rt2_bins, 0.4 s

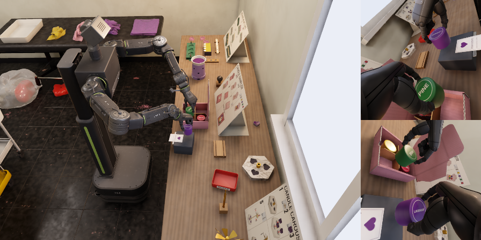R 568 -219 162, 20 -19 -96, 70 72 0, 33, tips 12 8 105, 13 69 106, 5 37 53, -9 36 47, -18 35 43. L 576 -56 153, 1 0 -100, -69 73 -1, 32, tips 13 -9 105, 13 -70 106, 5 -38 53, -8 -36 47, -18 -35 43. Base. Camera 642 -1323 1316, -7 71 -70, 100 6 -4

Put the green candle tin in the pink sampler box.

0 128 128 128 128 128 128 199 128 128 128 128 128 128 128 128 128 128 128 128 128 128 128 126 140 120 128 128 124 202 128 128 128 128 128 128 128 128 128 128 128 128 128 128 128 128 128 128
